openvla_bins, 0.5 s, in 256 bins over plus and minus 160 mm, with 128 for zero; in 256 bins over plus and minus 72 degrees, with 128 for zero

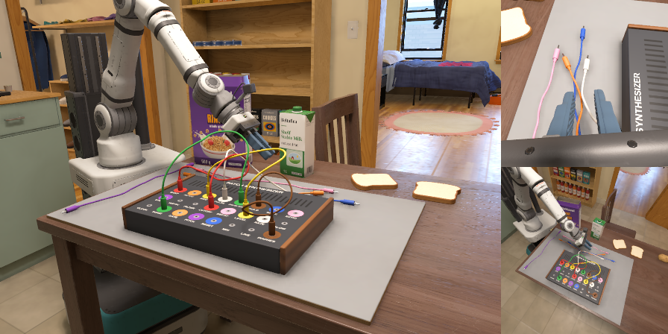R 43 -35 1000, 68 72 -9, -35 22 -91, 22. Base. Camera 392, -3 -95 -30

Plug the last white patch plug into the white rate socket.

173 178 119 134 140 129 52 128 128 128
